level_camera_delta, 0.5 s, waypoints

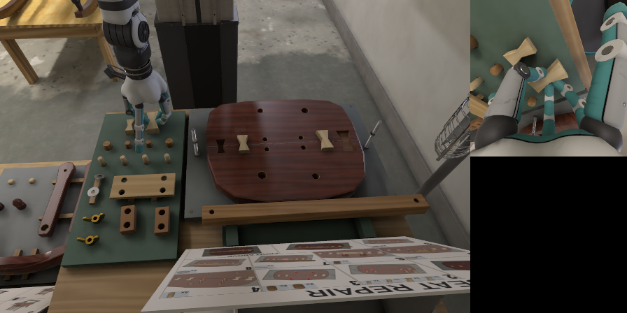R -213 556 556, 0 100 0, 99 0 17, 16, tips 0 -18 146, 105 -34 136, 8 14 145, -8 13 145, -104 -34 137. Base. Camera 1435, 0 79 61, 100 -1 0

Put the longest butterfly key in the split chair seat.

R509455498500500500485t500510495i487504508m500493497r500493498l504501503 B500500500
